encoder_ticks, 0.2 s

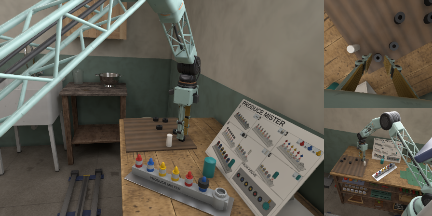R joints -13 52 81 0 47 -92, 920 210 912, 0 0 -100, 96 27 0, 50. Torso joints 148. Base. Camera 114 -346 1374, 71 62 -33, 67 -74 6
1896,2641,2971,2043,2578,999,50,148,0,0,2048

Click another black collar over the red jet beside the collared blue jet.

1895,2647,2976,2043,2566,1000,50,148,0,0,2048
